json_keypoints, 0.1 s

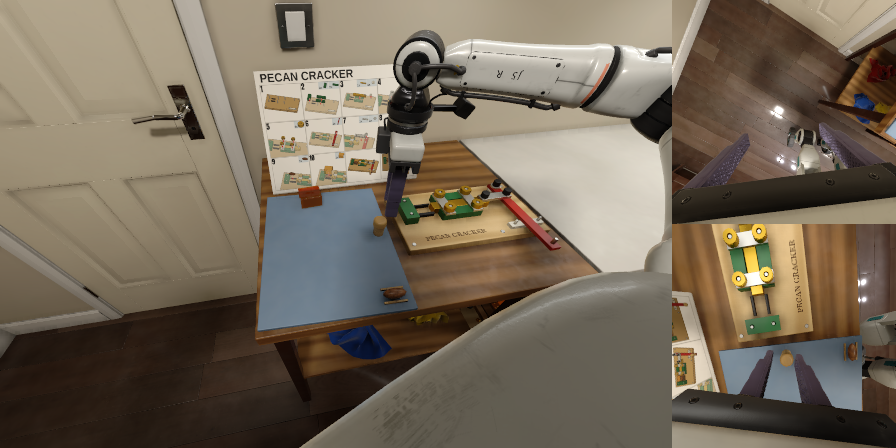R 432 -338 96, 0 -1 -100, -81 59 0, 40. L 347 349 190, 0 0 -100, 33 -94 0, 128. Base. Head -29 46. Camera 140 -40 446, 61 -34 -72, -49 -87 0
{"right": {"points": [432.4, -337.3, 215.9, 456.0, -355.8, 95.9, 407.8, -320.4, 95.8]}, "left": {"points": [346.7, 349.6, 310.2, 371.7, 279.7, 190.3, 322.2, 419.2, 190.1]}, "base": [0.0, 0.0, 0.000], "head": [-0.515, 0.801]}

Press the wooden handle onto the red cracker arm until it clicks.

{"right": {"points": [435.1, -321.1, 208.0, 459.1, -338.8, 88.0, 410.8, -303.3, 88.1]}, "left": {"points": [346.7, 349.6, 310.3, 371.7, 279.6, 190.4, 322.2, 419.1, 190.1]}}
